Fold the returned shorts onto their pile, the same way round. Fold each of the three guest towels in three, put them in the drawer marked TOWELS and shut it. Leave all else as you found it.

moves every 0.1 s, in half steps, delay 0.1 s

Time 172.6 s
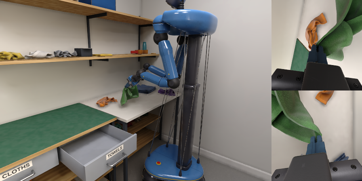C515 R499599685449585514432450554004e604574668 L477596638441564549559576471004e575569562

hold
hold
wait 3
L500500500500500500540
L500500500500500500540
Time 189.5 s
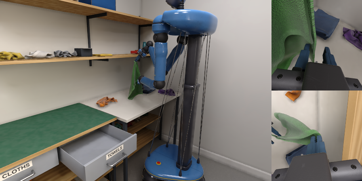C515 R500538706437574523433434534004e574564680 L519603706504541591600500495035e550575579

hold
hold
hold
hold
hold
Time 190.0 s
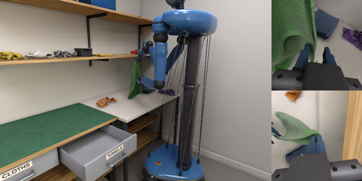C515 R500538706437574523433434534004e574564680 L519603706504541591600500495035e550575579

hold
hold
hold
hold
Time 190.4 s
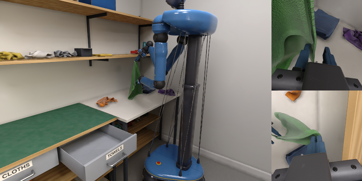C515 R500538706437574523433434534004e574564680 L519603706504541591600500495035e550575579

hold
hold
hold
hold
L500524500
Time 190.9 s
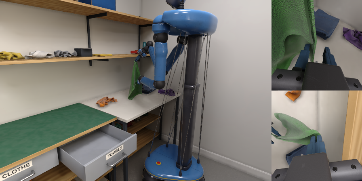C515 R500538706437574523433434534004e574564680 L519603706504541591600500495035e550575579

L500550500503500501500
L499558503
L499558503502500499500
L500558500502500499500
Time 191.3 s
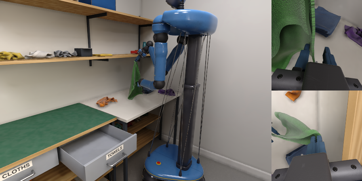C515 R500538706437575523433434534004e574564680 L519612706504540592600500495035e549575581

L500558500503500501500
L501556502503500501500
L501554502
L500532500
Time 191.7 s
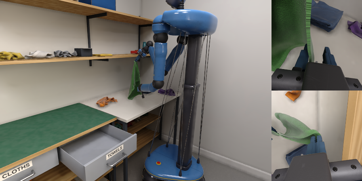C515 R500538706437575523433434534004e574564680 L519625706504538592600500495035e548575584

hold
L500500500
hold
hold
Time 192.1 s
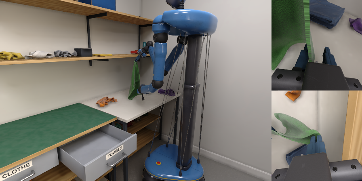C515 R500538706437574523433434534004e574564680 L519629706504538592600500495035e547575586

hold
hold
hold
hold
L497504485500500500464
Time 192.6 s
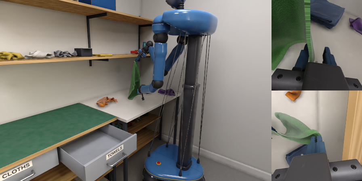C515 R500538706437575523433434534004e574564680 L519629706504538592600500495035e547575586

L494506476
L495504482
hold
hold
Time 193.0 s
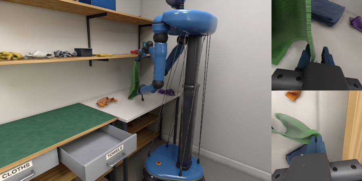C515 R500538706437574523433434534004e574564680 L518630703504538592600500495022e548575584

hold
hold
hold
hold
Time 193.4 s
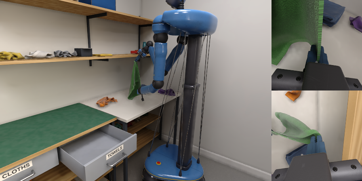C515 R500538706437575523433434534004e574564680 L518630703504538592600500495007e548575584

hold
R508500512493508504500 L484492486495500508500
R514504525488516510500 L468486473491500515500
R519506529486520511500 L462482467489500519500
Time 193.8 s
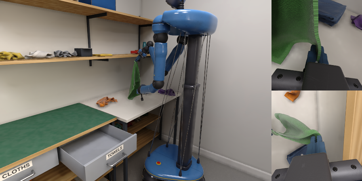C515 R501538707436574523437433539004e575564680 L515629701503540592600504495007e548575583

R519508529486522511500 L462482467489498519500
R516506528484522513500 L461482466489498519500
R516506528484522513500 L461482466489498519500
R517506530486520511500 L462482467489498519500
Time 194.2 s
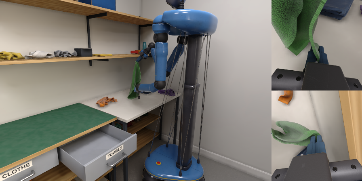C515 R504540714434570526450433556004e581567682 L507625693496548588598518495007e551575578

R517508530486520511500 L463484469489500519500
R515510526486522511500 L463480472489500519500
R515514523486522511500 L464476473489498519500
R514514522484520513500 L465474472489498519500
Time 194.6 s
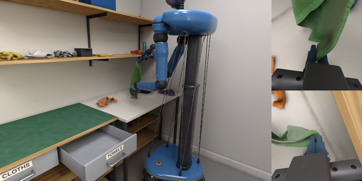C515 R508542720432568529466436569004e586569682 L498621687488555583595531493007e553574576

R514514522484520513500 L465474472489500519500
R512514523486522511500 L464474473490500518500
R512514523486522511500 L465474475489498519500
R514514525486520511500 L465474475489498519500
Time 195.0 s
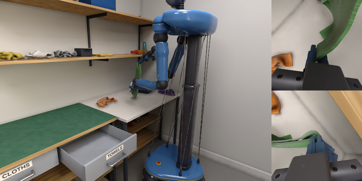C515 R511546725431565532484443580004e592571681 L490615680480559578589544490007e555574575

R515516523486520511500 L465474475489500519500
R512520518484520513500 L466470477489500519500
R510524515484522513500 L469464482488498518500
R508526512486522511500 L472462482488498518500
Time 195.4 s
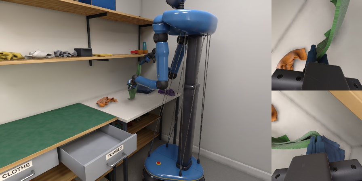C515 R513550730430562535502452588004e598572679 L483609675470562572582555486007e556574575

R508526512486520511500 L470462484489498519500
R509526513486520511500 L470462484489500519500
R509528513486520511500 L470462484489500519500
R509528513486522511500 L470462484489498519500
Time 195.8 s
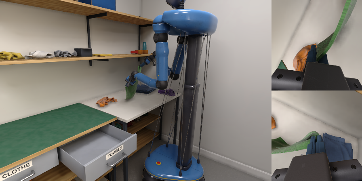C515 R515556733431560540520463591004e603574675 L476600671461564566574565481007e555574576

R508526512486522511500 L470462484489498519500
R506528506484520513500 L472460487489500519500
R502532503485520514500 L476458492489500519500
R502534503486522511500 L478456495489498519500
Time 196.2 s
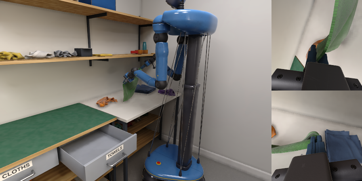C515 R517563735432559544537476590004e608574672 L470591668451563561564573476007e553575577

R501532502486520511500 L478456495489498519500
R501532502486520511500 L478456495489500519500
R501534502486520511500 L478454495489500519500
R501534502484522513500 L477454494489500519500
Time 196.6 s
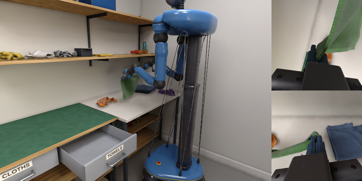C515 R517570736434558548552490585004e613575668 L465582667442560555553579469007e551575580

R501530502486520511500 L478458495490500518500
R501518502493512507500 L486474497
L496492498498500504500
hold
